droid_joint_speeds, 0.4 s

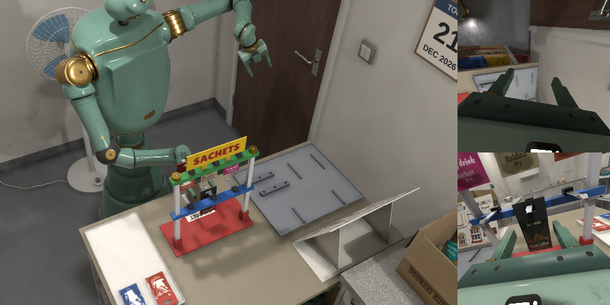R joints 33 9 -72 74 -29 -99 -47, 544 -101 165, 94 -35 0, -35 -94 -1, 75. L joints 126 76 -114 127 120 -124 61, 381 416 386, 21 37 -90, 45 79 43, 77. Torso joints 454. Base. Camera 1314 -998 1543, -43 57 -70, 76 65 7

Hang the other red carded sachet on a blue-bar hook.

[-0.38, 0.40, 0.25, 1.32, 0.56, -0.45, -0.57, 0.32, 0.00, 0.00, 0.00, 0.00, 0.00, 0.00, 0.00, 0.30, -0.001, 0.000, 0.000, 0.000]
